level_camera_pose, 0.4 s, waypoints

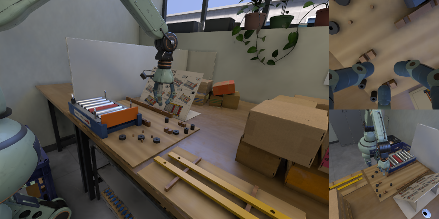R 0 207 677, -1 100 -1, 26 1 97, 30, tips 0 -23 146, 20 11 146, -20 12 147. Base. Camera 1108, 2 34 94, 100 -6 0
R500552419499600499526501597030t500500500i500500500m500500500 B500500500

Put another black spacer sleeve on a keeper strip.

R523554414500600499524501597030
